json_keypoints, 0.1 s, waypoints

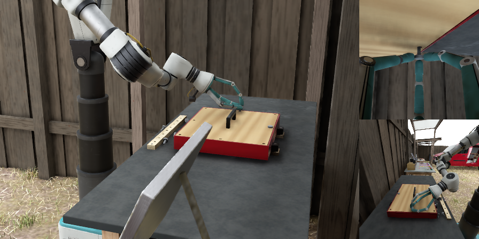R 554 164 87, 80 28 -53, -4 90 43, 10, tips 0 -16 199, 13 8 199, -3 2 198. Base. Camera 883 -1418 521, -33 90 -30, 94 34 0
{"arm": {"points": [457.6, 130.2, 149.9, 554.5, 150.3, 80.3, 553.4, 177.6, 93.2], "thumb": [0.0, -15.8, 199.3], "index": [13.5, 7.5, 198.9], "middle": [-2.8, 1.7, 197.9]}, "base": [0.0, 0.0, 0.000]}

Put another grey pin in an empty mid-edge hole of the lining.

{"arm": {"points": [459.2, 131.1, 148.6, 554.3, 150.7, 76.7, 553.5, 177.2, 88.7], "thumb": [0.0, -14.8, 199.8], "index": [13.4, 8.0, 200.3], "middle": [-2.5, 1.6, 197.8]}, "base": [0.0, -0.6, 0.000]}
